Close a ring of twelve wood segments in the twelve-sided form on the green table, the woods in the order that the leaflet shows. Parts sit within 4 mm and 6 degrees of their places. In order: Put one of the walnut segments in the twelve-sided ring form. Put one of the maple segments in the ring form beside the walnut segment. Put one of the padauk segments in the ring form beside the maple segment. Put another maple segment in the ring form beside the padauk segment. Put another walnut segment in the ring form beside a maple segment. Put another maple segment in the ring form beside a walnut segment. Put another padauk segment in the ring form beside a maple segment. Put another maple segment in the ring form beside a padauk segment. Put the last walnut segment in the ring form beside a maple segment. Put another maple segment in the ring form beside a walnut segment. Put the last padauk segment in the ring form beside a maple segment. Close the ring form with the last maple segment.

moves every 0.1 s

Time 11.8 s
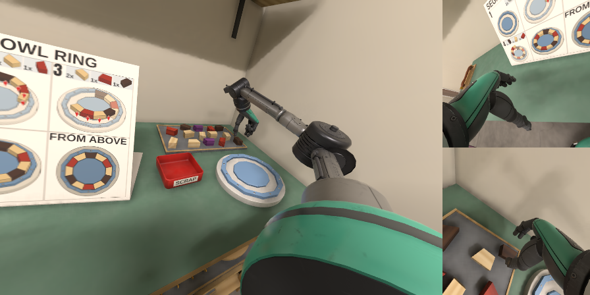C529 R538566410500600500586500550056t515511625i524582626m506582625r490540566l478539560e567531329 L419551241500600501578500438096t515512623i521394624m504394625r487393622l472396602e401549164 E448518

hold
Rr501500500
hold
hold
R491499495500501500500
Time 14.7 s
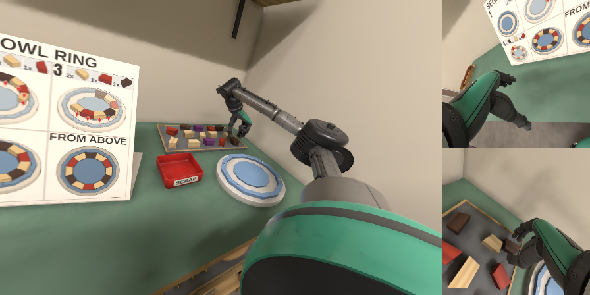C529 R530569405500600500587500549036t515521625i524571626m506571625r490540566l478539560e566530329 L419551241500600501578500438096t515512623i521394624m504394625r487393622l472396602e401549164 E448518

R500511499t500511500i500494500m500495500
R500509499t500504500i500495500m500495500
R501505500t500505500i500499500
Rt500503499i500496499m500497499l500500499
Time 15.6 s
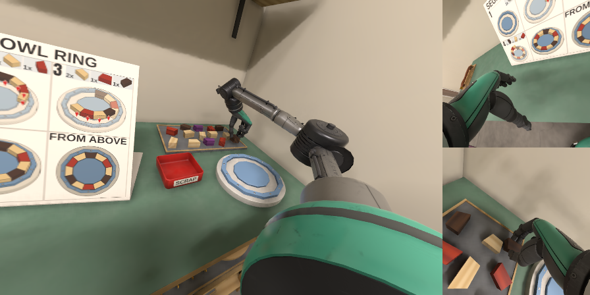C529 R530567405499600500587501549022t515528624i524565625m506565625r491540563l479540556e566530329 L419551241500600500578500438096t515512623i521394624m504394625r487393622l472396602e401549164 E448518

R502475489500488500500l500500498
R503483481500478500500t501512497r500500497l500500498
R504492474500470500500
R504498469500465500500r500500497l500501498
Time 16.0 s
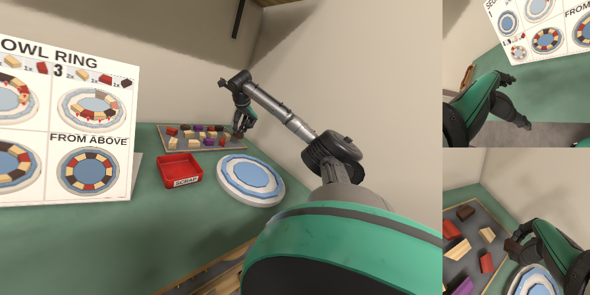C529 R531560398500600500569500572022t515528624i524564625m506565625r491540560l479540554e577535325 L419551241500600500578500438096t515512623i521394624m504394625r487393622l472396602e401549164 E448518

R504499468500464500500
R504500468500464500500
R504500469500464501500r499501498l500501498
R504500469499464501500e523532474
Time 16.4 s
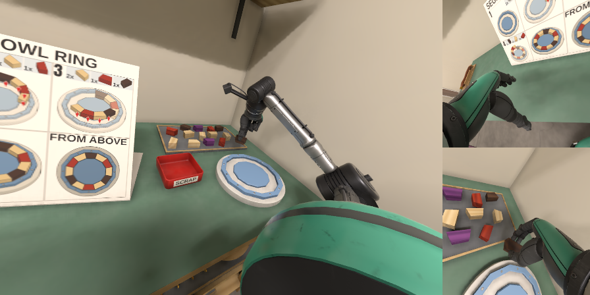C529 R533560384500600501523499597022t515528624i524564625m506565625r491540558l479541552e590551316 L419551241500600500578500438096t515512623i521394624m504394625r487393622l472396602e401549164 E448518

R504500469499464500500
R504502469499464500500t501511497r500502499
R503503472499466501500
R503508479499475501500
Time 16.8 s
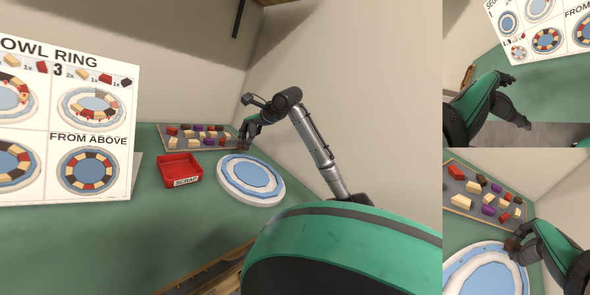C529 R535560372500600501473499596022t515528624i524564625m506565625r490542556l478542551e596562306 L419551241500600501578500438096t515512623i521394624m504394625r487393622l472396602e401549164 E448518

R502512487499485500500
R501510494499493500500
hold
hold
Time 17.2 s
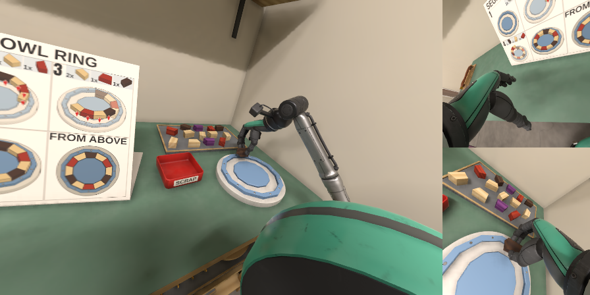C529 R536564368500600500459500591022t515528624i524564625m506565625r490542556l478542551e598566302 L419551241500600501578500438096t515512623i521394624m504394625r487393622l472396602e401549164 E448518

hold
hold
R498501498501501500500
R497502495501503500500
R498506496
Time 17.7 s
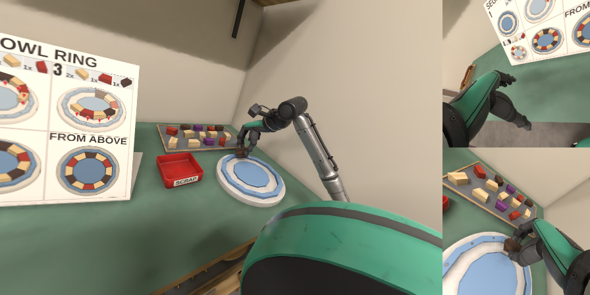C529 R535564367500600501461499592022t515528624i524564625m506565625r490542556l478542551e598567302 L419551241500600500578500438096t515512623i521394624m504394625r487393622l472396602e401549164 E448518

R499509498
R500511500
R500511500
R500507500
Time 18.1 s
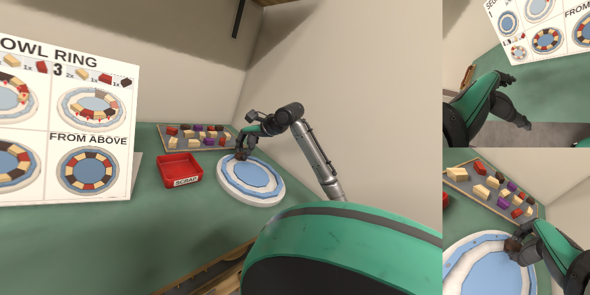C529 R535569367500600501462499592022t515528624i524564625m506565625r490542556l478542551e598568299 L419551241500600501578500438096t515512623i521394624m504394625r488393622l472396602e401549164 E448518

hold
hold
R500501500501500499500t501509498i500496499m500496499r500501500
R501502500t500503500i500499500m500499500
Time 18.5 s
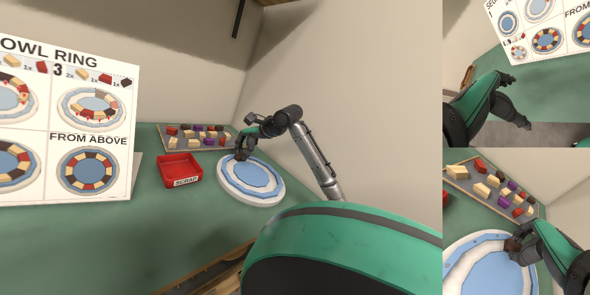C529 R535570367501600501462499592022t515528624i524564625m506565625r490543556l478542551e598569299 L419551241500600501578500438096t515512623i521394624m504394625r487393622l472396602e401549164 E448518

R501501500500500500500t500499500i500501500m500501500r500499500
R500498500t500499500i500501500m500501500r500499500
R500489500t500498500i500502500m500502500
R497479500500498500500t500498500i500503500m500503500
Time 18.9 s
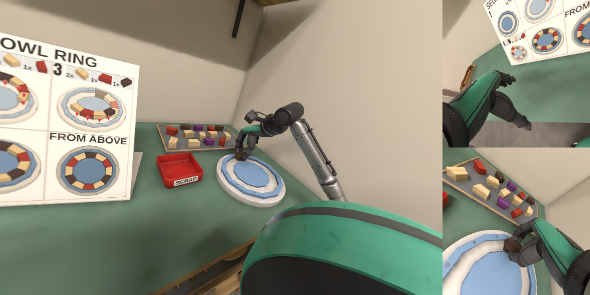C529 R535567367500600501462499592026t515525624i524566625m506567625r490542556l478542551e598568300 L419551241500600500578500438096t515512623i521394624m504394625r487393622l472396602e401549164 E448518

R484476501500491500500t500495500i500506500m500506500r500500501l500499501e496481517
R469479502500483500500t500489500i500511500m500511500r500498503l501498503e492478522
R453487503500474500500t500487500i500514500m500513500r500499506l500498505e489474525
R442494504500467500500m500510500r500499504l500499503
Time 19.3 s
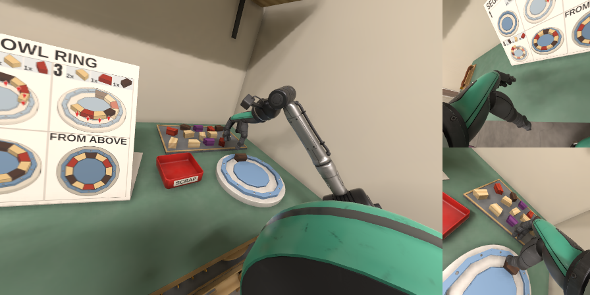C529 R520560368501600501437500577050t515514625i524579625m506579625r490540560l478539555e595559309 L419551241500600501578500438096t515512623i521394624m504394625r487393622l472396602e401549164 E448518

R436500504499464500500r500500503l500500502
R435500504500464501500r500500502l500500502
R435500504500464501500
R436500504500463501500r500500502
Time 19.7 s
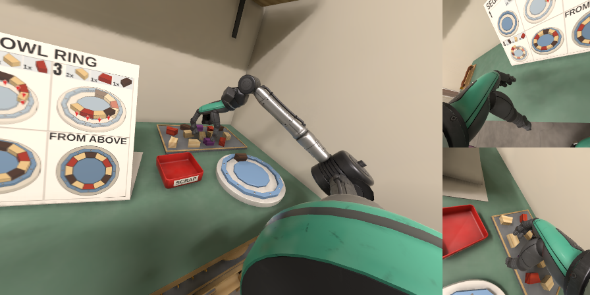C529 R492560369502600500406502535056t515511624i524582625m506582625r490540563l478539557e584543321 L419551241500600501578500438096t515512623i521394624m504394625r487393622l472396602e401549164 E448518

R437502504500464502500r500500502l501500502
R441504504500467502500
R455509504500476501500r500500502
R472512503500485501500l500500501
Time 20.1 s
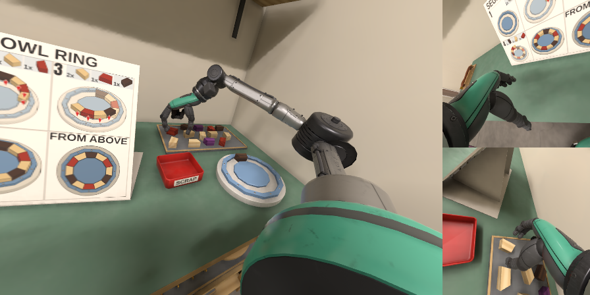C529 R471562370502600500400502494056t515511624i524582625m506582625r490540565l479539559e565526329 L419551241500600500578500438096t515512623i521394624m504394625r487393622l472396602e401549164 E448518

R489509501500493502500
R498503500
hold
R500500500
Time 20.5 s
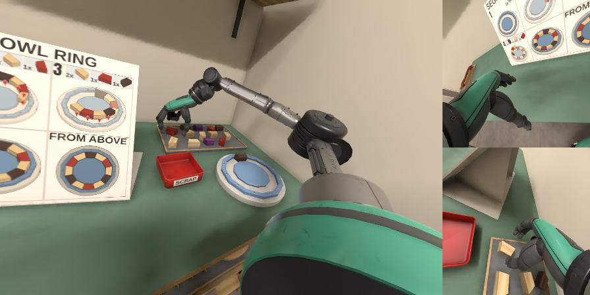C529 R469564370500600500401500490056t515511624i524582625m506582625r490540566l479539559e562525330 L419551241500600501578500438096t515512623i521394624m504394625r487393622l472396602e401549164 E448518

hold
hold
hold
R503505498t500503500i500497500m500497500
R505511497500499500500t500509500i500491500m500491500
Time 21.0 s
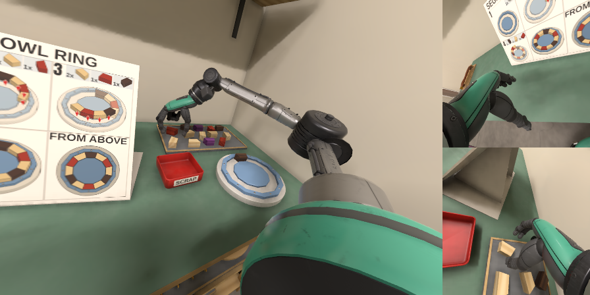C529 R469565370500600500401500490056t515511624i524582625m506582625r490540566l479539559e562526330 L419551241500600501578500438096t515512623i521394624m504394625r487393622l472396602e401549164 E448518

R505514498t500512500i500488500m500488500
R502514499t500511500i500488500m500488500
R500512499t500510500i500489500m500489500
R500509499t500508500i500495500m500495500
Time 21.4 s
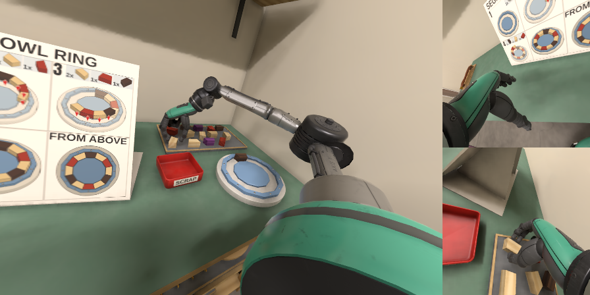C529 R470570370500600500401500489029t515524625i524568626m506568626r490540566l479539559e564528330 L419551241500600500578500438096t515512623i521394624m504394625r487393622l472396602e401549164 E448518

R501505500t500503500i500496500m500496500
Rt500500499m500499500
Rt500505499i499496499m500496499
R500498500t501510497i499494498m500494497r500500497l500500497
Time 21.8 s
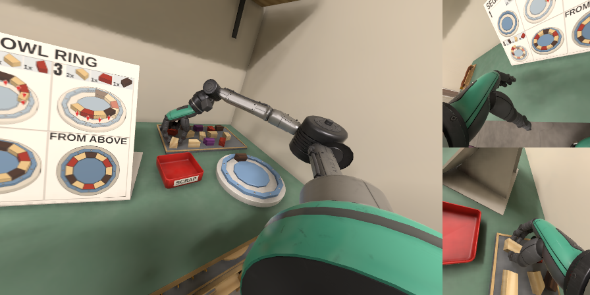C529 R470572370500600500401500489024t515526624i524565626m506565626r490540566l479539559e564528330 L419551241500600501578500438096t515512623i521394624m504394625r488393622l472396602e401549164 E448518

R500487500t501514497i499493498m499493497l501500497
R501476500500501500500t501513497
R508471499500506500500t501513497r500500497l501501498
R517474499500512500500l500500498
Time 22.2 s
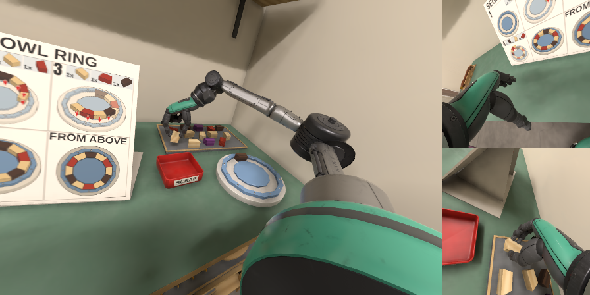C529 R472564370500600500400500492021t515527624i524564625m506564625r491540562l479540556e565526329 L419551241500600501578500438096t515512623i521394624m504394625r487393622l472396602e401549164 E448518

R533483499500521499500t501511497r500500497l500500498
R545492499500530499500m500495499r499500497l500500498
R552497498500535500500t501510498i499495499l500501498
R553499498500536500500m500496499r500501497l500501498e536546480
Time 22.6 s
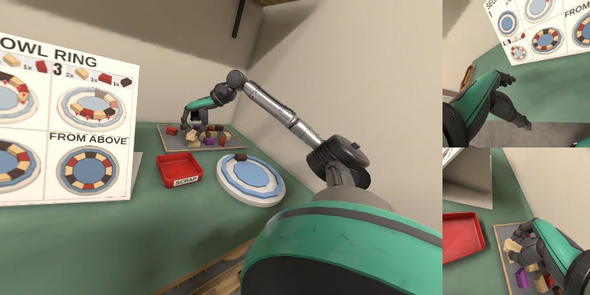C529 R489559370500600500405500531022t515527624i524564625m506564625r490540559l479540553e581538323 L419551241500600501578500438096t515512623i521394624m504394625r487393622l472396602e401549164 E448518

R554499498500537499500t501509498r500501498l500501498e528540479
R554500498500537499500t501508498i499496499e523534478
R554500498500537499500t501507498m500497499r500501499l500501499
R555500499499536498500t500506499i500497499r500502500
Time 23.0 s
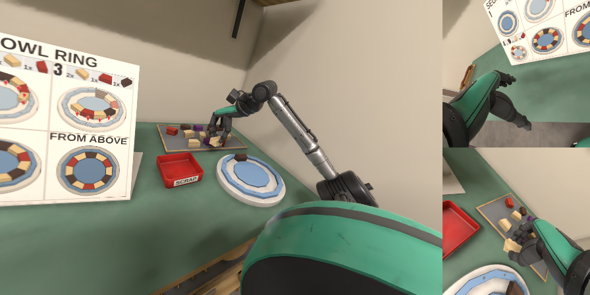C529 R511559369499600501434499575022t515527624i523564625m506564625r490541557l478541551e591554314 L419551241500600500578500438096t515512623i521394624m504394625r487393622l472396602e401549164 E448518

R555499499499536498500l500500501
R554499498500537498500
R553500498500536499500t501507498
R550501499500534499500r500500501
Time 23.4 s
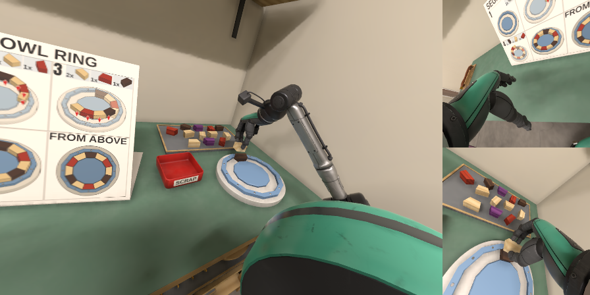C529 R534559369499600501481499598022t515526625i524564625m506564625r490543557l478541552e595563307 L419551241500600501578500438096t515512623i521394624m504394625r487393622l472396602e401549164 E448518

R540504499499526498500
R527506499499518498500
R513504500t500510498i499496499m500496498r499500500
R504501500500503499500t501511498i499495499r499500499l501500499
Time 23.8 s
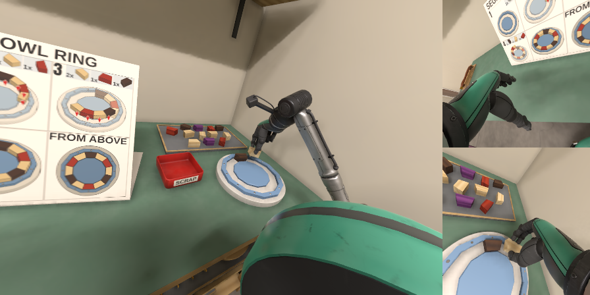C529 R546561369500600500509500600022t515527624i524564625m506564625r490543558l478541552e597566303 L419551241500600501578500438096t515512623i521394624m504394625r487393622l472396602e401549164 E448518

Rr500500498
hold
Rt501509498r500501499l500501499
Rt500508498i499496499m500496499
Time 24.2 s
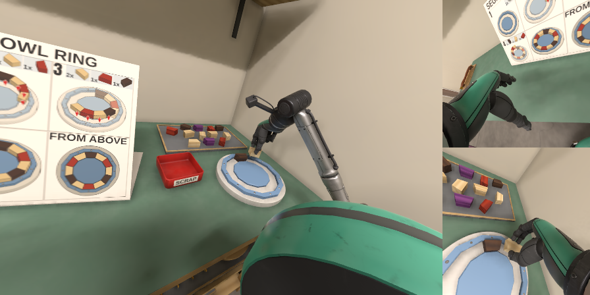C529 R546561369500600500510500599022t515527624i524564626m506564625r490543556l478542551e597566303 L419551241500600501578500438096t515512623i521394624m504394625r487393622l472396602e401549164 E448518

Rt500507498
Rm500497499
R500500500499500500500t501506499i500497499r500499501l500499501
R500502503497500502500t501507499
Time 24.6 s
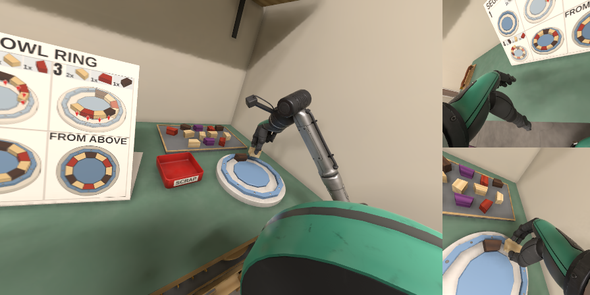C529 R546561369500600499510501600022t515527624i524564625m506564625r490543557l478542551e597566303 L419551241500600501578500438096t515512623i521394624m504394625r488393622l472396602e401549164 E448518

R499505505496500504500t501508498e501497500
R499507504497500503500
R500508501
R499510498
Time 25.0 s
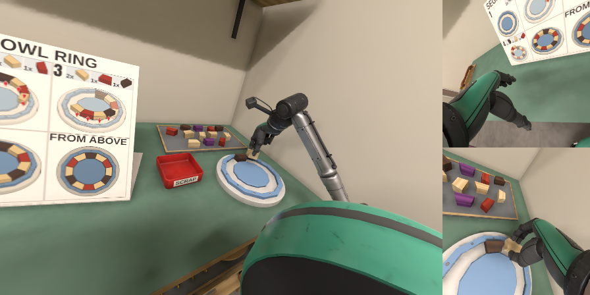C529 R545565370497600496510505599022t515527624i524564625m506564625r490542557l478541552e597566303 L419551241500600500578500438096t515512623i521394624m504394625r487393622l472396602e401549164 E448518

R497511497t500509498i499495499m500496499r500501499
R498511497t501510498m500495499l501501499
R499510498
R500506499
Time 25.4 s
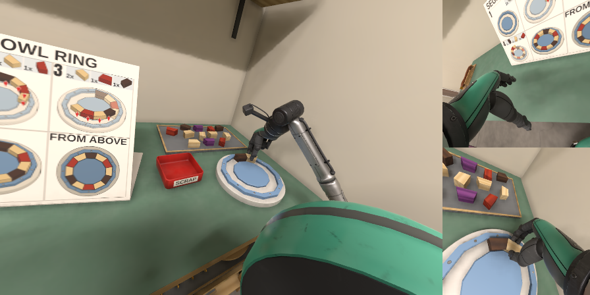C529 R545569369497600496510504599020t515529624i523563625m507563626r490543556l478542551e598568301 L419551241500600501578500438096t515512623i521394624m504394625r487393622l472396602e401549164 E448518

Ri500495499m499495498
Rt500506499i500496499
Rt500505499m500496499r500500501l500499501
R500500501t500504499i500497499m500497499r500499501l500499502
R500494500t500503499i500498499m500498499r500499502
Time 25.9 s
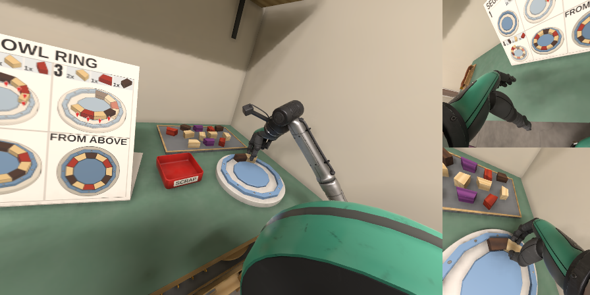C529 R544569369497600496510504599020t515528624i524562625m506563625r490543557l478541552e598568301 L419551241500600501578500438096t515512623i521394624m504394625r488393622l472396602e401549164 E448518

R500488500t500503500i500499500r500499503l501499503
R500484500i499501500m500501500r500499503
R500484500t500499501i500503501m500503501r500499504l500499504
R500490500r500499503l500499503
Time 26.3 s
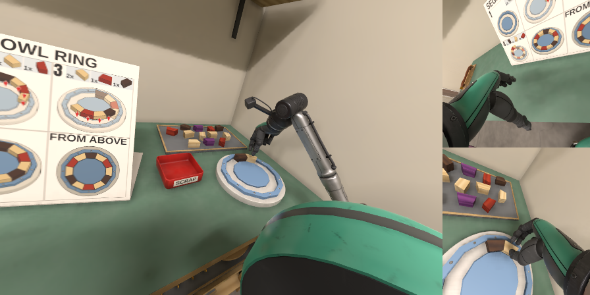C529 R544563369497600496510504599017t515531624i523562625m506562625r490541561l479540555e597566304 L419551241500600501578500438096t515512623i521394624m504394625r487393622l472396602e401549164 E448518

hold
Rr500500502l500500502
Rt500499500r500500502
R495496506500504501500t500494500i500506500m500506500l500500502
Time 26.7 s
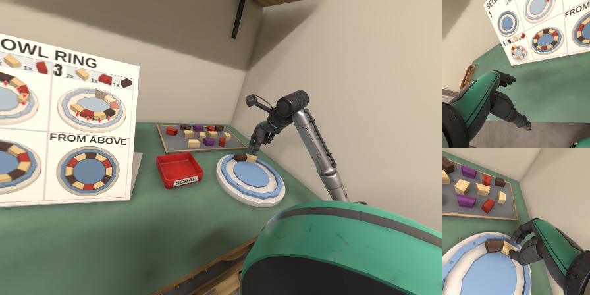C529 R544562369497600496510505599019t515530624i524564626m506564625r490541564l478540558e596565304 L419551241500600501578500438096t515512623i521394624m504394625r487393622l472396602e401549164 E448518

R488491516501509501500t500488500i500512500m500512500r500500502
R476491530501516502500t500484500i500516500m500516500
R465496543502524503500t500487500i500513500m500513500r500499501
R459499551503529504500
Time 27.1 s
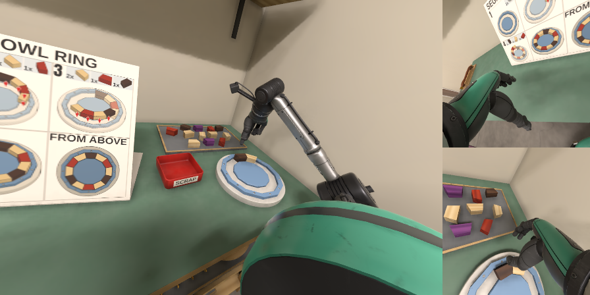C529 R533560384492600499537504593052t515514625i524580626m506580625r490540566l478539559e591554314 L419551241500600501578500438096t515512623i521394624m504394625r487393622l472396602e401549164 E448518

R458500553504530504500
R457500553505531503500
R457500553506531503500e436445528
R461501548506528502500e430462522
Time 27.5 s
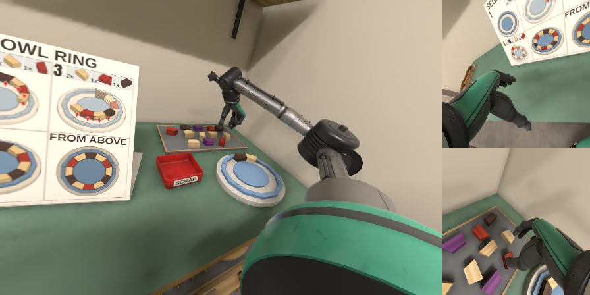C529 R514560406489599509572502569055t515512624i524582626m506582625r490540566l478539559e570529328 L419551241500600501578500438096t515512623i521394624m504394625r487393622l472396602e401549164 E448518

R465504541505524502500
R470504536505521502500
R477509528504516501500
R484515519503511501500
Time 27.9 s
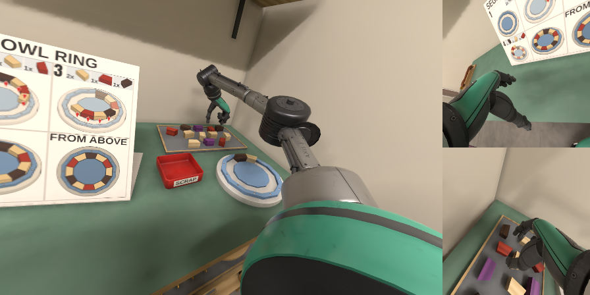C529 R503563419491598516588500547055t515512624i524582626m506582625r490540566l478539559e540523332 L419551241500600500578500438096t515512623i521394624m504394625r487393622l472396602e401549164 E448518

R492512510
R497505504501502500500
R500500500
hold
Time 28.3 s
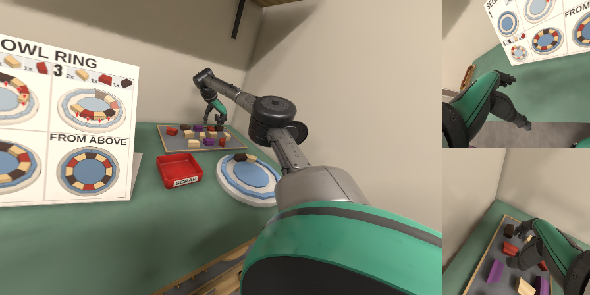C529 R501565421491598518590500544055t515512624i524582626m506582625r490540566l478539559e533525332 L419551241500600501578500438096t515512623i521394624m504394625r487393622l472396602e401549164 E448518

hold
hold
R501506500500499500500t500506500i500495500m500495500
R500511500500498500500t500512500i500489500m500489500
R500514500t500512500i500488500m500488500
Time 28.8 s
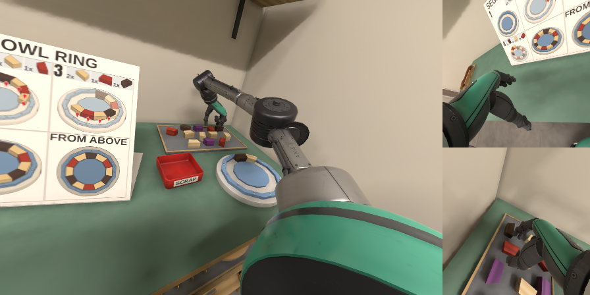C529 R501568421491598517589500545046t515517625i524577626m506577625r490540566l478539559e535525332 L419551241500600501578500438096t515512623i521394624m504394625r487393622l472396602e401549164 E448518

R500513500t500511500i500487500m500488500
R501512500t500509500i500494500m500495500
R500509500t500503500i500495500m500495500
R500505499m500499500
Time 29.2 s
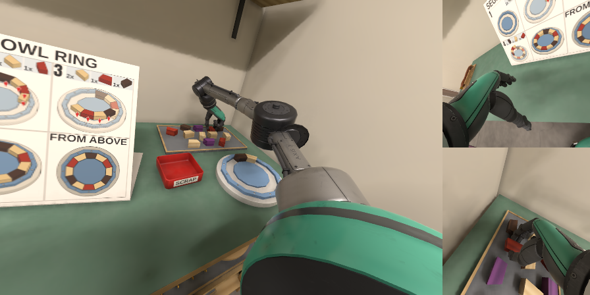C529 R501573421491598517589500546025t515527625i524566626m506567626r490540566l478539559e535527333 L419551241500600501578500438096t515512623i521394624m504394625r487393622l472396602e401549164 E448518

Rt501504499i499495499m500497499
Rt501510497i499494498m500495498r500500497l501500498
R500497500t501513497i499493498m500494498
R500487500t501511497i499494498m500495498r500500497l501501497
